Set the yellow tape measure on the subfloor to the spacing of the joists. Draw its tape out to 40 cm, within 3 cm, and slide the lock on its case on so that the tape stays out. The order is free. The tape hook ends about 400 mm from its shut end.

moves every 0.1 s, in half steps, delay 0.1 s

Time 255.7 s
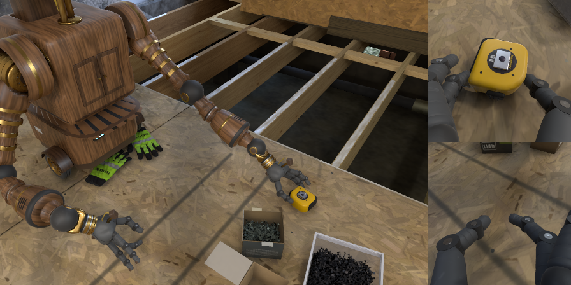C538 R437728416583555512511504401027t500477645i523600631m500521647r477600631e317698457 L578743475564556447437500423074t500544645i523435647m500452646r477435647e477672548

hold
hold
hold
L497496504
L495494512500502500500
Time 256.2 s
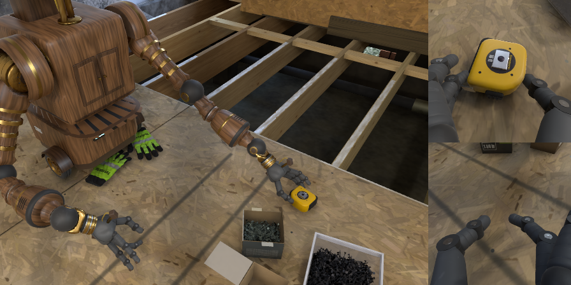C538 R437728416583555512511504401027t500477645i523600631m500521647r477600631e317698457 L578743475564556447437500423074t500543645i523435647m500451646r477435647e477672548

L487496523500504500500
L481494533499506498500
L471496547500508500500
L463494558500510500500
L453496565497510499500
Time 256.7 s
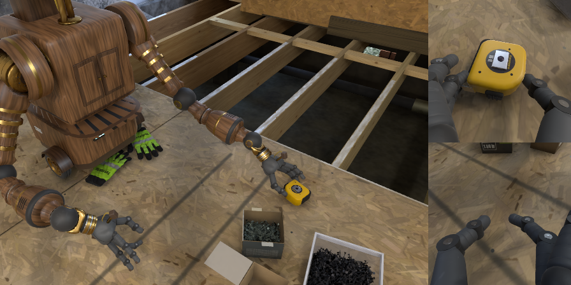C538 R437728416583555512511504401027t500477645i523600631m500521647r477600631e317698457 L573742484561556444433500426074t500542645i523435647m500451646r477435647e468687559

L447496571497510499500
L443496571499510498500
L443496568499508498500
L446498560500506500500
L452498550500506500500
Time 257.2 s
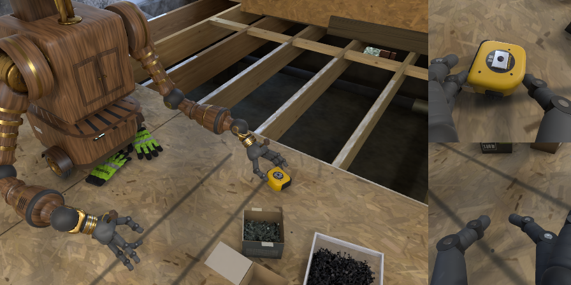C538 R437728416583555512511504401027t500477645i523600631m500521647r477600631e317698457 L557742504557556439427500432074t500542645i523435647m500450646r477435647e454702583

L462500536
L475502525497502499500
L485502515
L491500509
L496498505
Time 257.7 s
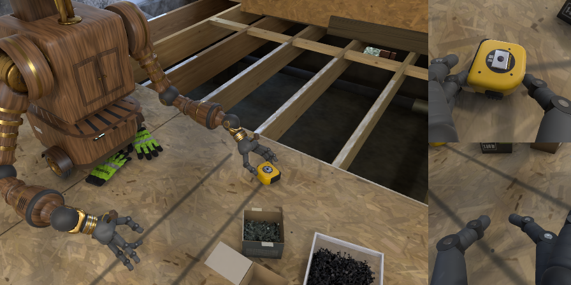C538 R437728416583555512511504401027t500477645i523600631m500521647r477600631e317698457 L550743511555555438425500434074t500542645i523435647m500450646r477435647e446705595

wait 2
Lt500489499m500514500
Lt500496500m500505500
L500496500t500501500i500499500m500499500r500499500
Lt500502500i500497500m500498500r500497500
L498494501t500503500i500496500m500497500r500496500
L499494503t500504501i500496500m500496500r500496500
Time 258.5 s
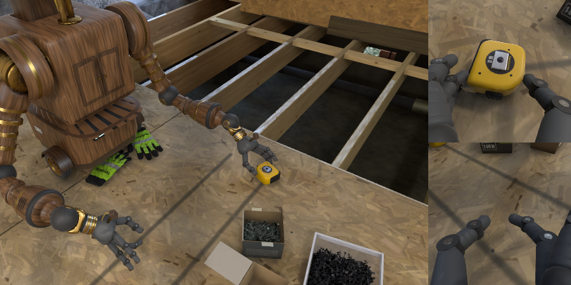C538 R437728416583555512511504401027t500477645i523600631m500521647r477600631e317698457 L549743512555555437425500434078t500544645i523434647m500448646r477434647e446705596

L497488504t500519501i500494500m500487500r500494500
L494476506t500519501m500488501
L491458509t500516499i500499500m500490500r500499500
L490444512504504498500t500510499i500504500m500496500r500504500
L495450507523526483500i500506500r500506500
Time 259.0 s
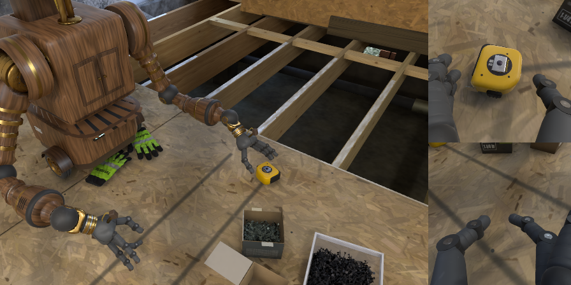C538 R437728416583555512511504401027t500477645i523600631m500521647r477600631e317698457 L548737513555555438425500434110t500562646i523426647m500435646r477426647e446704599

L499464503541550467500t500504499i500505500r500505500
L503470501547562461500
L502474499547564461500
L503476501546566460500t500501500
L503478501545568461500
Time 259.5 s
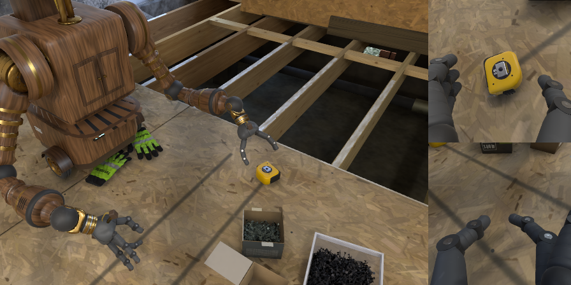C538 R437728416583555512511504401027t500477645i523600631m500521647r477600631e317698457 L547726514544563436411541479117t500567645i523433647m500433646r477433647e453701602

L504480500542568460500
L504486500541570458500
L503492501541570458500
L503496501539572459500
L503500501539572459500
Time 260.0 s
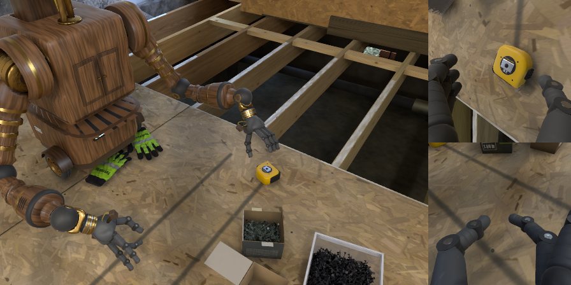C538 R437728416583555512511504401027t500477645i523600631m500521647r477600631e317698457 L548722515530574440446565553117t500568645i523433647m500433646r477433647e462697598

L503502501538572460500
L503506501536574461500
L503508501537574462500
L501510502537574462500
L502510504536576465500
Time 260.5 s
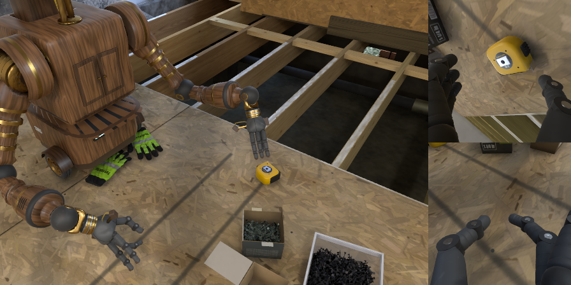C538 R437728416583555512511504401027t500477645i523600631m500521647r477600631e317698457 L548724515521584450522546586117t500568645i523433647m500433646r477433647e466695590

L504510503537576467500
L503510501538576469500
L503510501535570472500
L501510502530562475500
L501506502524552481500
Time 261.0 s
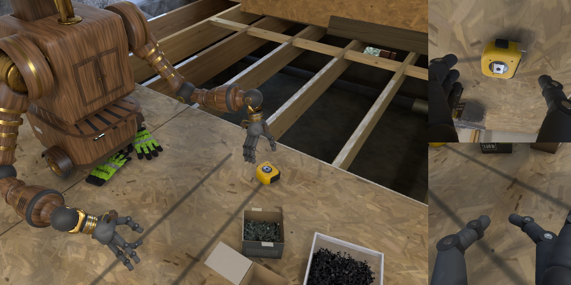C538 R437728416583555512511504401027t500477645i523600631m500521647r477600631e317698457 L549727516518592466584503554117t500568645i523433647m500433646r477433647e468693581

L500506500519540488500
L500502500512522493500
hold
hold
hold
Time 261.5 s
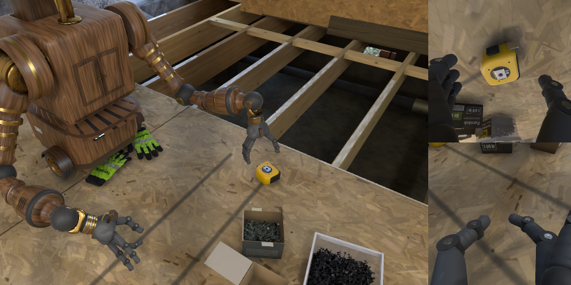C538 R437728416583555512511504401027t500477645i523600631m500521647r477600631e317698457 L549729516519595474596487525117t500568645i523433647m500433646r477433647e468693577

L504514495499498498500t500499500m500501500
L509530491t500491502i500504501m500506501r500504501
L508540489500498500500t500497500i500503500m500504500r500503500
L510542488t500493502i500504501m500504501r500504501
L508542489t500482502i500509502m500509502r500509502
